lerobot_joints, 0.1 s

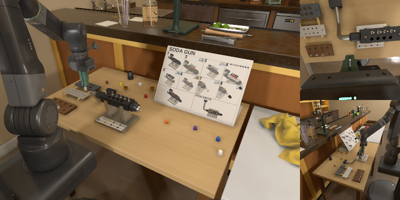R joints -27 13 113 1 54 27, 364 88 965, 0 1 -100, 0 -100 -1, 4. Torso joints 428. Base. Camera -220 -609 1416, 72 44 -54, 51 -86 -2
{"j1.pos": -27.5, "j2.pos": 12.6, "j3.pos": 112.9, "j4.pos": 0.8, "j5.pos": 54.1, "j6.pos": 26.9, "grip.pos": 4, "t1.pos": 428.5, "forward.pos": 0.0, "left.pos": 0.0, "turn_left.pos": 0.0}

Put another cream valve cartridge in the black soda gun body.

{"j1.pos": -18.4, "j2.pos": 13.4, "j3.pos": 112.4, "j4.pos": 0.1, "j5.pos": 54.0, "j6.pos": 18.2, "grip.pos": 0, "t1.pos": 428.5, "forward.pos": 0.0, "left.pos": -0.1, "turn_left.pos": 0.0}
